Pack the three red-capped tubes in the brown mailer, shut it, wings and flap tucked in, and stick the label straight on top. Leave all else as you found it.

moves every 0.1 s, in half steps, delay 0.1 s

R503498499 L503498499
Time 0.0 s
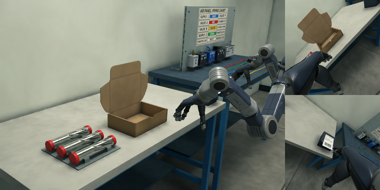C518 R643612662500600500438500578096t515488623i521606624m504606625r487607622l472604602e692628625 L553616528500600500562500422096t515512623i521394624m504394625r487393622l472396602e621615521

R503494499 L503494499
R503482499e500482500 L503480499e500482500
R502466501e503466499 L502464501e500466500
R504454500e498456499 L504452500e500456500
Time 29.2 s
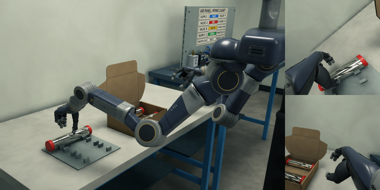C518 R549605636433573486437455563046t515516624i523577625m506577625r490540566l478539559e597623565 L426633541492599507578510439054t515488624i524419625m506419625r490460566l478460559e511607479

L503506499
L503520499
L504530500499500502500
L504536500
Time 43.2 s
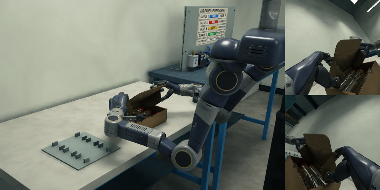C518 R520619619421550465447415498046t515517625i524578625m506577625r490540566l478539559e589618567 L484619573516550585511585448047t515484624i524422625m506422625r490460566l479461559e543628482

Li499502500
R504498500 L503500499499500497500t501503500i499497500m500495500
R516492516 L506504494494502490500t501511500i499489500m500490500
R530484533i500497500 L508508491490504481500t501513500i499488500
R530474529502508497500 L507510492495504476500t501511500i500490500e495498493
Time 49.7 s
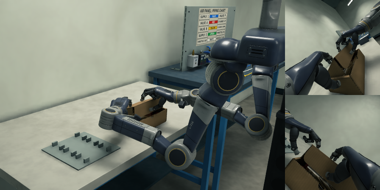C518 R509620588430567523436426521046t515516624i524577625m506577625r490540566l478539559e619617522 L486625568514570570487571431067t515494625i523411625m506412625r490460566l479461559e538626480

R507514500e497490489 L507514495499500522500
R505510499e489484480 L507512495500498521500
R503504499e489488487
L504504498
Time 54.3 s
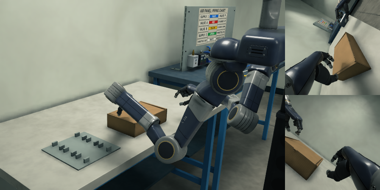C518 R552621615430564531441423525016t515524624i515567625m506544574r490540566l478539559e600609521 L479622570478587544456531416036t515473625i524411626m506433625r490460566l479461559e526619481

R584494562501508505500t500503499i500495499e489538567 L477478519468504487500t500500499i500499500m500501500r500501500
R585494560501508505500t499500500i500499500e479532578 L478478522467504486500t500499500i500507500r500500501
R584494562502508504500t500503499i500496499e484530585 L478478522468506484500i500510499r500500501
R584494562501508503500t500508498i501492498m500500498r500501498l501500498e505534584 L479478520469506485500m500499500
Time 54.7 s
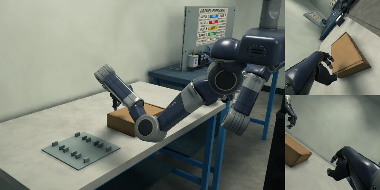C518 R571620629429561536446421527011t515528624i516564625m506544574r490540566l478539559e598617536 L474618574490597521455515412032t515472624i524413626m506436625r490460566l479461559e509604490

R585494560502508504500t500500501i499500500m500500501r500501500l501500500e527536578 L480480519470504488500i500512500
R585494560502508504500t499498501i499504501m500500501r500500501 L489484512480502491500i500512501
R585492560502508504500t500496501l500500501 Li500511500
R584492559502510504500t500499500 L501498498t501491497i499502499m500504498r500500499
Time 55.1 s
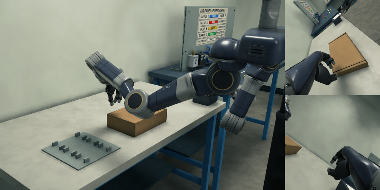C518 R590618643430559541449419529009t515529624i515563625m506544574r490541566l479539559e605626553 L470614577501600500453501412024t515471625i524428626m506435625r490460566l479461559e501588501

R584492559502510504500 Lt500500499i500503500m500501500
R583494561502508504500 Lt500502500i500502500m500499500
R583494561502510504500e628500522 Lm500498501
R583494561504510505500e606490528
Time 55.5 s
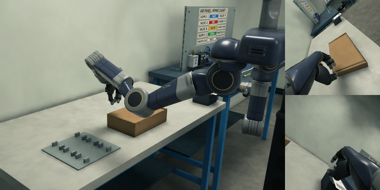C518 R608617657432557546453418531011t515528624i515565625m506544575r490540566l479539560e633631560 L470614577501600500453501412019t515469623i524434626m506436625r490460566l479461559e501588501

R579492559504510505500e594482533
R568492550502508504500e579478527
R549494535502506504500e557482521
R528496520
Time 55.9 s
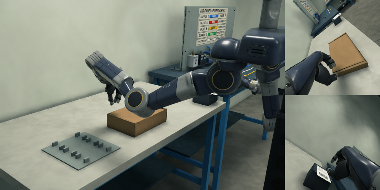C518 R626615670433554551457416533011t515528624i515565625m506544575r490540566l479539560e655627567 L470614577501600500453501412021t515471624i524435625m506435625r490460566l479461559e501588501

L501498498
R501498498
hold
hold
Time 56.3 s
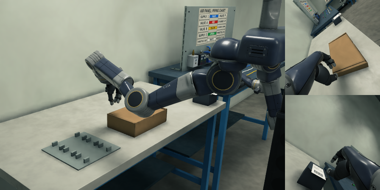C518 R629615673433553552459415533011t515528624i515565625m506544575r490540566l479539560e659626568 L470614578501600500453501412021t515471624i524435625m506435625r490460566l479461559e501588501

hold
hold
R500498496 L499500495
hold
L500498496
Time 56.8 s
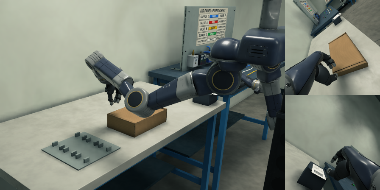C518 R629615673433553552459415533011t515528624i515565625m506544575r490540566l479539560e659626568 L470614577501600500453501412021t515471624i524435625m506435625r490460566l479461559e501588501

hold
hold
R494522503505500507500
R486544508513502514500
R481556512517502519500
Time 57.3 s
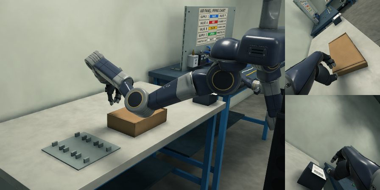C518 R629617673432551553460414532011t515528624i515565625m506544575r490540566l479539560e658627568 L470614577501600500453501412021t515471624i524435625m506435625r490460566l479461559e501588501

R478560515518500522500e493500517
R478554515516500521500e505496524
R482542515513500517500t500501500i500499500e504496530
R479526516510500510500t501506499i501494499m500500499r500500499
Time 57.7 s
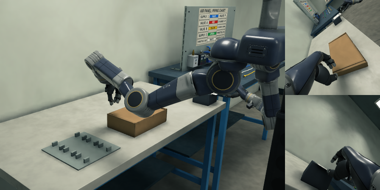C518 R624629677426532559475405520011t515528624i515565625m506544575r490540566l479539560e655627571 L470614577501600500453501412021t515471624i524435625m506435625r490460566l479461559e501588501

R477510517504500505500t500504500i500497500m500500499
R477502517501500503500t500504500i500496500m500499500
R480500514503500502500t499503501i500497501m500500501
R489500507t500504500i501496500
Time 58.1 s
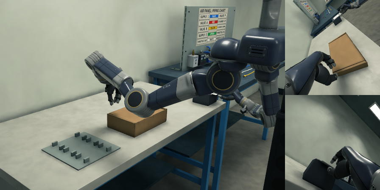C518 R619632681424525560480403516005t515532624i515561625m506543574r490540566l479539559e655627577 L470614577501600500453501412021t515471624i524435625m506435625r490460566l479461559e501588501

R497500501500502500500t500504500i501495500
Rt500505500i501494500r500500501
Rt500505500i500495500
Rt500505500i500495500
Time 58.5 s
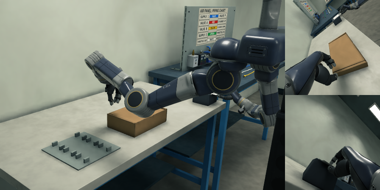C518 R617633682424524561481403515000t515537624i516556626m506544575r490540566l479539559e655626578 L470614577501600500453501412021t515471624i524435625m506435625r490460566l479461559e501588501

hold
Rt501513495i503485494m500500498r500500498l500500499
Rt503525488i505474487m500500497r500500497l500500497
R502496497t504532482i506469481m500500497l501500497
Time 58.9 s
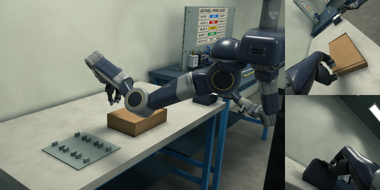C518 R617632682424524561481403515000t515540625i517552626m506544574r490540566l479539559e655627578 L470614577501600500453501412021t515471624i524435625m506435625r490460566l479461559e501588501

R508486491m500500497r500500497
R516472484t504533483i506467481m500500497r500500497l501501498
R524456479t504531484m500500497l501501498
R523444481i507466481m500500497r500500497l500500498
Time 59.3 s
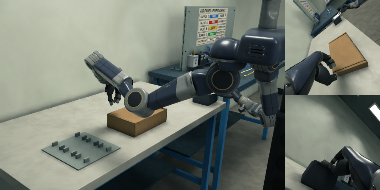C518 R618630681424525561481403515000t515543623i517551625m506544570r490540562l479539556e655627576 L470614577501600500453501412021t515471624i524435625m506435625r490460566l479461559e501588501

R515428481i507466480m500500497l500500498
R506418478500498500500t506530484m500500497r500501497l500500498
R476436461
R443464447m500500497r500501498l500501498
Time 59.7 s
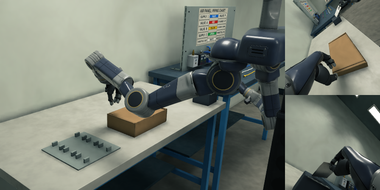C518 R622615677424525560480403515000t514543623i517551625m506544566r490540559l479540553e654628570 L470614577501600500453501412021t515471624i524435625m506435625r490460566l479461559e501588501

R424482440500500500500
R417492439m500501498r499501498
R415496440e345496465
R414498441498500499500e347478466
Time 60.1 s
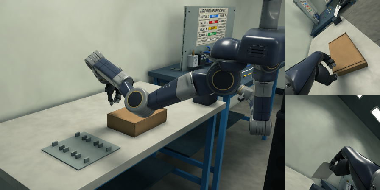C518 R606610665424525560480403516000t514543623i517551625m506544563r490541557l478541552e632631560 L470614577501600500453501412021t515471624i524435625m506435625r490460566l479461559e501588501

R413502439t507530484r500502499l500501499e369464460
R416502438
R416500438499498497500
R415500440
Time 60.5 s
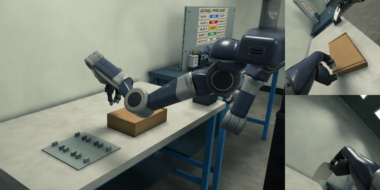C518 R587610652425526561480403517000t514543623i517551625m506545563r490543556l478542551e600623551 L470614577501600500453501412021t515471624i524435625m506435625r490460566l479461559e501588501

R415500440e449444436
R415500440e463442433
R416500441498498499500
R416500441
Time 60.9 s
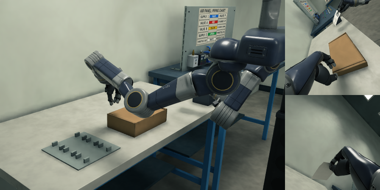C518 R567610638425527560479404517000t514543623i517551625m506545563r490543556l478542550e587610536 L470614577501600500453501412021t515471624i524435625m506435625r490460566l479461559e501588501

R416500441
R416500441
R415500442499500497500
R415498442t508530484
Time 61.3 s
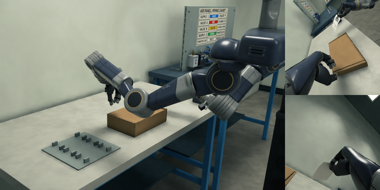C518 R547610625425528560478404517000t514543623i517551625m506545563r490543556l478542550e582595523 L470614577501600500453501412021t515471624i524435625m506435625r490460566l479461559e501588501

R416500441498498499500
R416500441
R418498442e509466473
R418498442498500499500e517478475
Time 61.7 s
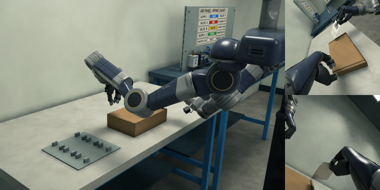C518 R528610612425530560477404518000t514543623i517551625m506545563r490543556l478542550e581582515 L470614577501600500453501412021t515471624i524435625m506435625r490460566l479461559e501588501

R418500442e506478485
R422500444e491470495
R438500455
R457498471
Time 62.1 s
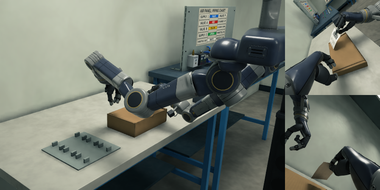C518 R509611599426530559476405519000t514543623i517551625m506545563r490543556l478542550e582576511 L470614577501600500453501412021t515471624i524435625m506435625r490460566l479461559e501588501

R480498486498500499500
R498498496
R504498500500498500500
Rt509530484i507467481
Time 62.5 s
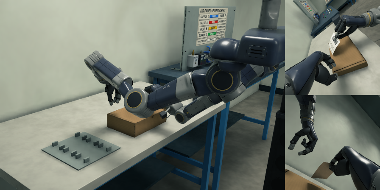C518 R503610595426531559476405520000t514543623i517551625m506545563r490543556l478542550e581573511 L470614577501600500453501412021t515471624i524435625m506435625r490460566l479461559e501588501

hold
hold
hold
R503500502
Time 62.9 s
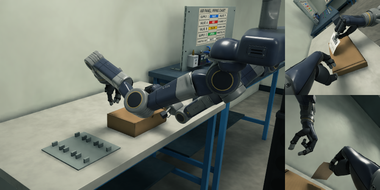C518 R503610595425531559476405519000t514543623i517551625m506545563r490543556l478542550e581574511 L470614577501600500453501412021t515471624i524435625m506435625r490460566l479461559e501588501

R505500503
hold
hold
hold
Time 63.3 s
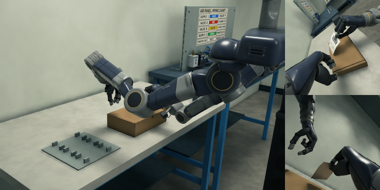C518 R503611595425531559476405519000t514543623i517551625m506545563r490543556l478542550e581574512 L470614577501600500453501412021t515471624i524435625m506435625r490460566l479461559e501588501

R500506500491506508500
R499514502481514517500
R497516501476516521500
R498516499477514519500 L505500503
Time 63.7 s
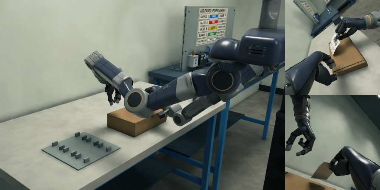C518 R502613595427530561488406532000t514543623i517551625m506545563r490543556l478542550e578572514 L470614577501600500453501412021t515471624i524435625m506435625r490460566l479461559e501588501

R504520498483508513500e497506505 L518504522499502502500
R507524495488504505500e508520498 L533510544
R513530494489500499500e514516492 L547516563
R514532492491498495500 L556522576
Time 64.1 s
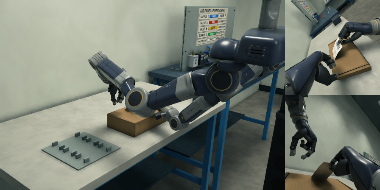C518 R503618594428532561494409542000t514543623i517551625m506545563r490543556l478542550e579574514 L474616583500600500452500412021t515471624i524435625m506435625r490460566l479461559e502588504

R514532492492498493500t510530484 L559522582
R514530492492496493500 L557522578499500502500
R513528494495496493500 L544528560
R510524494494498494500 L530534540
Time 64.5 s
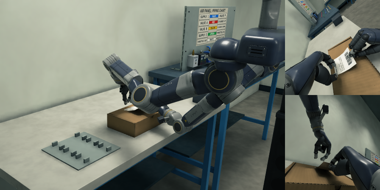C518 R506626593428540557489412547000t515543623i517551625m506545563r490543556l478542550e581575512 L486622601500600499452499412021t515471624i524435625m506435625r490460566l479461559e507588515

R507514495 L519538523
Rt507523489i505474487 L512536511
Rt503508497i502491496 L507528504
Rt500499500i500501500 L506520501
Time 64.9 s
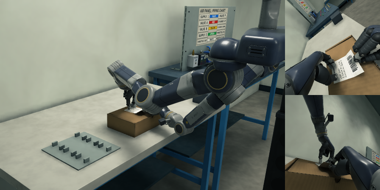C518 R506629592429542556487413548000t515543623i517551626m506545563r490543556l478542550e581576512 L490630605500600499452499412021t515471624i524435625m506435625r490460566l479461559e511590518

Rt500498500i499502500
Rt500497500i499503500
Rt501496500i500504500
Rt501492501i499508500m500498503r500498504l500498504 Lm500499501
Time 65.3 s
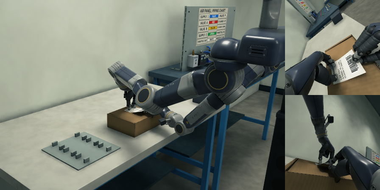C518 R507628592429542556487413548000t514540624i516554626m506545563r490543556l478542550e581576512 L490631606499600500452499412021t515472624i523436625m506436625r490460566l479461559e511591519

Rt501491501i499506500m500497505l500499503 Lt500498501
Rt502492501m500499507r500498507l501498506 Lm500498501
Rt503494500m500500504r500500504l501499502 Li500499501
R504500498m500500503r500500502l500500502 L502514497t500498500
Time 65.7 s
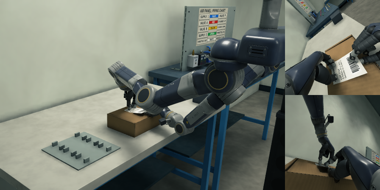C518 R507628592429542556487413548006t513531624i516560626m506543569r490541561l478540555e581576512 L490630606499600500452499412021t515472625i524435625m506436625r490460566l479461559e511591519

R505500496m500500502r500500502l500500502 L501516498
R506500494t503498500m500500502l500500503 Lt500498499
R506502494m500500502r500500502l500500502
R506502494t503499500m500500502r500500502l501500501 L502516497t499497499
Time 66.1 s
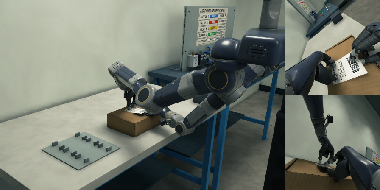C518 R507628592429542556487413548007t515530624i516561626m506543572r490541564l478540558e581576512 L490630606499600500452499412022t515472625i524436626m506436625r490460566l479461559e511590519

Rm500501502l501500501 Li500499500m500498501
R504500493r500499501 Lt499496499
R504500493t501498501
R506500494 Lt499496499m500498501
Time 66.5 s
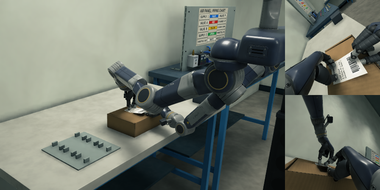C518 R507629591429542556487413548006t516531624i516561626m506543574r490540566l479540559e581576512 L490630606500600500452500412022t515472625i524435625m506436625r490460566l479461559e511591519

R506500494
R506500494 Lm500497501
Rt500499500 Li501499500
R506500494 Lt500497500
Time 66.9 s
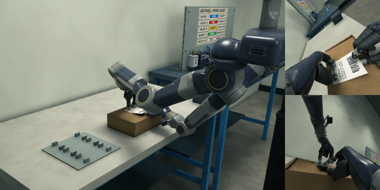C518 R508629591429542556487413548006t516531625i516561626m506543574r490540566l479540559e582576512 L490631606500600500452500412020t515471624i523435625m506436625r490460566l479461559e511591519

R507500492
R508500493
R508500498t499499500
R508502498
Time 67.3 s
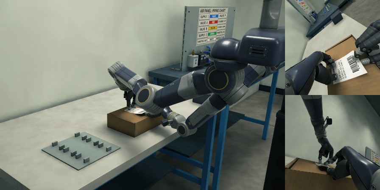C518 R509628589428542556487413548005t516532624i516561626m506543574r490540566l479540559e583575511 L490631606499600500452500412020t515470624i524435625m506435625r490460566l479461559e511591519

R512500495t498493500i499505500 Lt500499500
R526492499t498486500i499509500 L498514492i499500500m500498502
R542482503501500498500t498489500i500504500 L493514484
R558472508501498498500t499486500i500509500 L489514480
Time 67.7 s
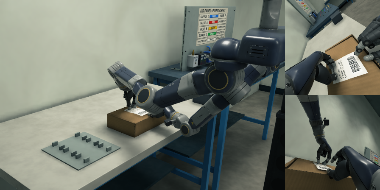C518 R513627589429542556487414549016t515524624i515566626m506543574r490540566l479540559e584574509 L490630605499600500452500412020t515469624i524434625m506433625r490460566l479461559e511591518

R565466512502494497500t500486500i500515500 L487516479t500502500m500501501
R559466518507488492500t500481500i499523500 L493516480t500502500m500503501
R553468524510482487500t501481501i500526500 L504516481t500502500m500504500
R550468529512478484500t501481499i500524498 L513516482e499514481
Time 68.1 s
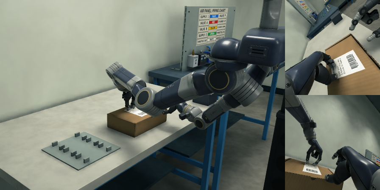C518 R527620592427544552479413544044t515506624i515586626m506543574r490540566l479540559e592573503 L488630603499600502452501412022t515470624i523435625m506432626r490460566l479461559e510592516

R549466530512476484500t501485498e530538496 L522516482m500504500e500518479
R550466529512478484500e509530505 L527516481
R549468528509478484500e491530516 L530514485t502503501
R541474526508480486500e480530523 L532514493t503503501
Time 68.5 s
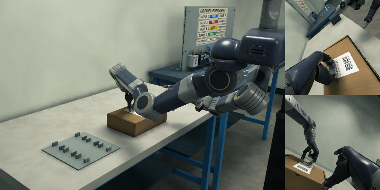C518 R537613598425550543461413531071t516488623i515605624m506543574r490540566l479540559e599581501 L492631600499600501452500412018t514470624i523436625m506438625r490460566l479461559e510595512

R530480520506484490500t499500500e484530523 L534514501t501501500i501499501m501497502
R519488511503492495500 L537514507i501498501m501496502
L539514508t504498500i501498501m501496502
L537516500t505496500i501498501m501495502
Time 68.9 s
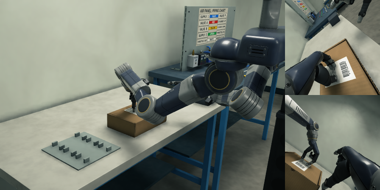C518 R543610601424553538452416524072t515487623i515605624m506543574r490540566l479540559e596586505 L498631601499600500452499412022t512475624i523436625m506438625r490460566l479461559e512598511

L535516490t505496500
L533516482t505496500m500494502
L529516477t504497500i501497501
L519516471t502499500m500494501
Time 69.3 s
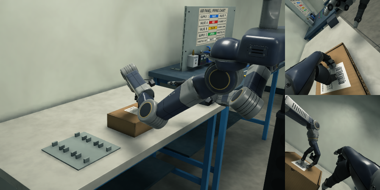C518 R543610601424553538452415524072t515487623i515605624m506543574r490540566l479540559e596586505 L504631599499600501452500412019t516470624i524436626m507436625r490460566l479461559e513601509

L509516468t501500500
L499516465t499501500
L490516465t498501500m500499501
L487516467t498501500i500502499m500501501
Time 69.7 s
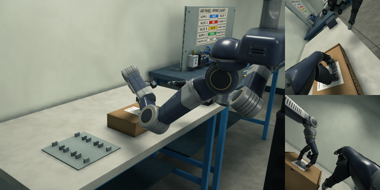C518 R543610601424553538452415524072t515487623i515605624m506543574r490540566l479540559e596586505 L505631594500600502452501412024t517470624i525430627m507431626r490460566l479461559e514605505

L488516472i499506498m500502500
L490516481t499501500i499506498m500504500
Lm500505500
Lt500498499i499501500m500503499
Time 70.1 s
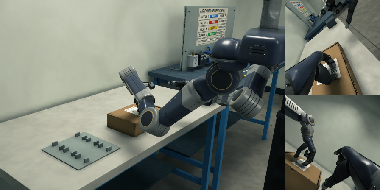C518 R543610601424553538452415524072t515487623i515605624m506543574r490540566l479540559e596586505 L503631591500600502452501412023t516470624i524435625m507430626r490460566l479461559e514606502

Lt500492498i499503499m499505498r500500498l500499498
Lt501487497i499505499m499508498r500500497l501500497
Lt501486496i499506498m499507498r500500497l501499497
R500500500 Lr500500497l501499497
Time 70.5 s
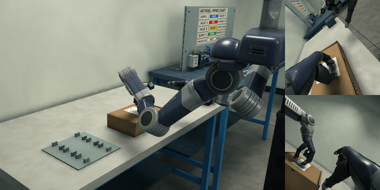C518 R543610601424553538452415524072t515487623i515605624m506543574r490540566l479540559e596586505 L503631590500600500452500412011t516463622i523438624m506436624r490460563l479461557e514606502

R500500500 Lt499511503i501496502m500498502r500500502l500500503
Li501494503r500499503l500500503
Li501492503m501496503
Lt499510502i501492502m501496502r500500502l500500501
